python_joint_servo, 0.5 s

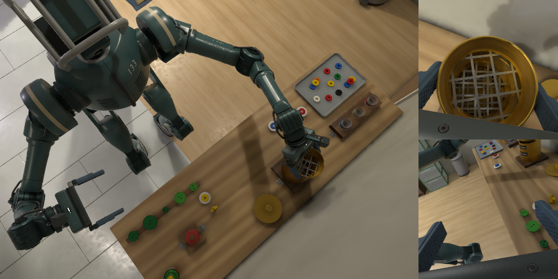R joints 42 50 1 111 -58 89 -24, 392 -209 271, 11 93 -36, 98 -15 -9, 110. L joints 75 38 -50 71 -133 80 31, 690 327 145, 63 9 -77, 15 -99 1, 103. Torso joints 266. Base. Camera 620 -41 1047, -21 18 -96, 63 77 0
right.servo_j([0.735, 0.876, 0.020, 1.942, -1.020, 1.556, -0.412])
right.gripper.move(0.110)
left.servo_j([1.317, 0.662, -0.881, 1.247, -2.318, 1.396, 0.538])
left.gripper.move(0.103)
torso.move(0.266)
base.move(0.000, 0.000, 0.000)

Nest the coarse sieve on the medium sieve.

left.servo_j([1.284, 0.668, -0.886, 1.257, -2.327, 1.366, 0.550])
left.gripper.move(0.090)
